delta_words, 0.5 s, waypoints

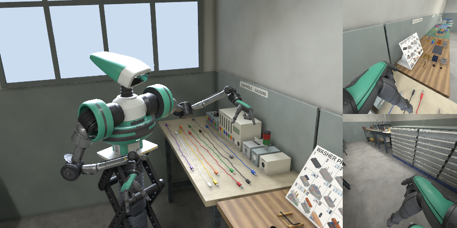R -186 758 1096, 43 80 -41, -70 1 -72, 72, tips 15 -12 123, 15 106 124, 6 43 74, -10 40 66, -22 39 60. L 380 543 1515, -22 82 -53, -90 4 43, 72, tips 15 12 123, 15 -106 124, 6 -43 74, -10 -40 66, -21 -39 60. Base. Camera 850, -1 30 95, 100 5 0

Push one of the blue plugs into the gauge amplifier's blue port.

R right 0 close 1t500500500i500500500m500500500r500500500l500500500 L right 1 down 45 away 39 tipnear 1 ccw 7 tipleft 2 close 1t500498501i500501501m500500500r500500500l501500500 B500500500
